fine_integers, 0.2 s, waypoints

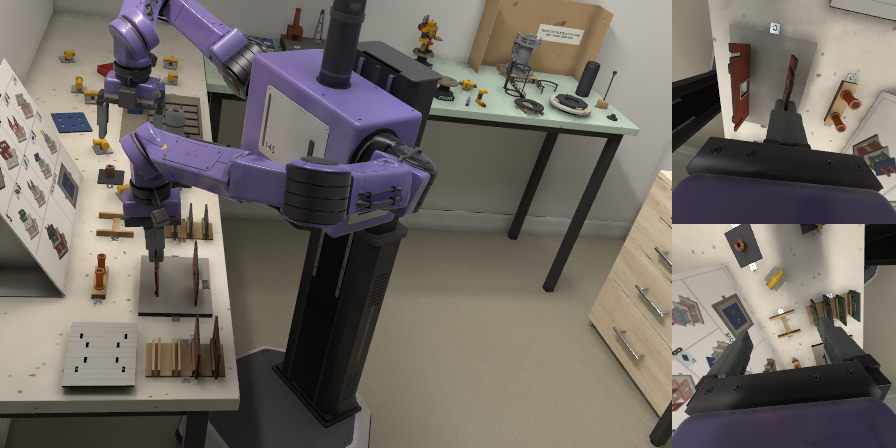R 348 -237 181, 0 0 -100, -80 61 0, 94. L 415 18 79, -10 6 -99, 88 -47 -12, 3. Base. Camera 949 954 863, -61 -59 -53, -76 62 19
34845,-23662,18105,13930,-28116,-11,9400,41527,1782,7947,-26043,-15656,925,323,0,0,0

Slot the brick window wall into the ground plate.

34800,-23656,18109,13930,-28117,-11,9400,41470,1816,7464,-26033,-15655,902,0,1,0,2
